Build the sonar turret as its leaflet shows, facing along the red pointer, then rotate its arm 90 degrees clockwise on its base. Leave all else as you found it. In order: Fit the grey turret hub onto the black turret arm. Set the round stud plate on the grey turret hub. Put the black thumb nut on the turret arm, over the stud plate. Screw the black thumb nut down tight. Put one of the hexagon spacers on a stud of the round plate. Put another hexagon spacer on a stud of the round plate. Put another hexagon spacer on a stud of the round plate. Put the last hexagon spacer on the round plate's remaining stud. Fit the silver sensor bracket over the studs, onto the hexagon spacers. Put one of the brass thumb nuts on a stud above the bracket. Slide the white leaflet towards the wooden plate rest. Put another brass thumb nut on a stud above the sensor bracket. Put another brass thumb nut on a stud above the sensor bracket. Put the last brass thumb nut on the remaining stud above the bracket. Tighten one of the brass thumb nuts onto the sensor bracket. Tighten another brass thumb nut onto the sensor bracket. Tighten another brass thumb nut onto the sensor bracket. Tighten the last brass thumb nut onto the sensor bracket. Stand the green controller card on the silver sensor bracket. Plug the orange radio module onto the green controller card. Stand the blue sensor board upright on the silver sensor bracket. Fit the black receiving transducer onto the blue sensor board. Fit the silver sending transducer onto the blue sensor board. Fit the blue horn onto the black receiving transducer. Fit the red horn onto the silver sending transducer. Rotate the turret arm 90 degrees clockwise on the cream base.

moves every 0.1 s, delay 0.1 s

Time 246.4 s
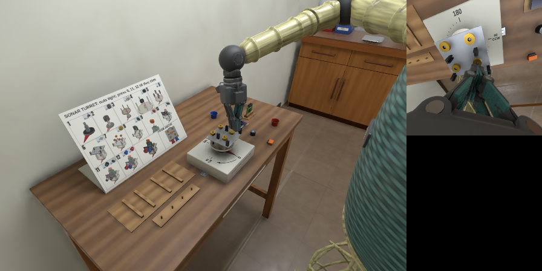C536 R528620430509597475594500534000e630533489

hold
hold
R500499499
R500500499e501503500
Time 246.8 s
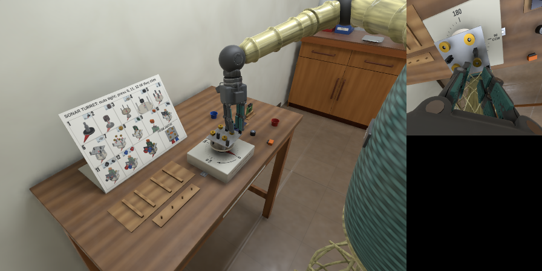C536 R528620430509597475594500534026e630533489

R500506499e500505500
R500511500e499506500
R499512500e498505500
R500512500
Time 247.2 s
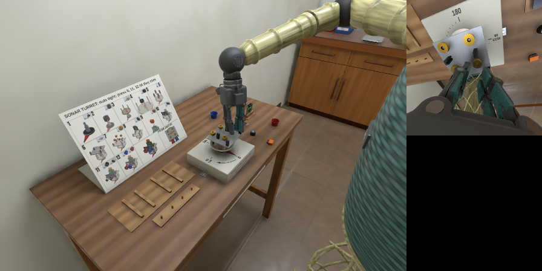C536 R528622430509597475594500534026e629535489

R500507500
hold
R501500500
hold
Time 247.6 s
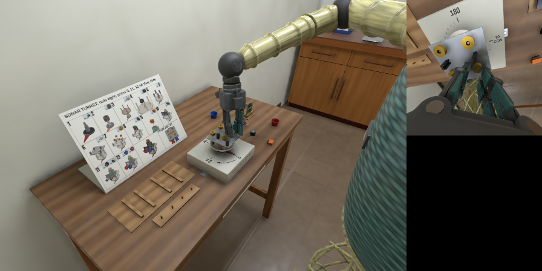C536 R527625430509597475594500534026e629536489

R501500500500500500474
hold
hold
hold
